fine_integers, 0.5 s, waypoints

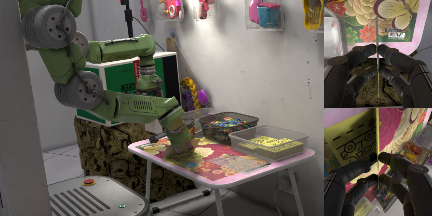R 439 -15 346, 51 58 -63, 8 70 71, 0, tips 19 -6 148, 18 8 149, -18 8 148, -18 -7 148. L 476 247 412, 0 0 -100, -100 0 0, 0, tips 18 6 148, 18 -9 149, -18 -6 149, -18 9 149. Camera -392 -1365 822, 48 85 -21, 85 -51 -10
43916,-1526,34633,3858,24564,9907,0,1855,-642,14820,1842,838,14852,-1842,812,14792,-1842,-662,14799,47593,24652,41210,22181,-22206,17,0,1833,582,14832,1842,-867,14882,-1842,-646,14853,-1842,866,14859

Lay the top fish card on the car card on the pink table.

43851,-1501,34378,3824,24598,9879,1471,1859,-1538,14663,1842,1486,14685,-1842,1485,14667,-1842,-1513,14688,47596,24654,41210,22181,-22205,12,0,1835,-395,14409,1842,490,14304,-1842,598,14290,-1842,-355,14279
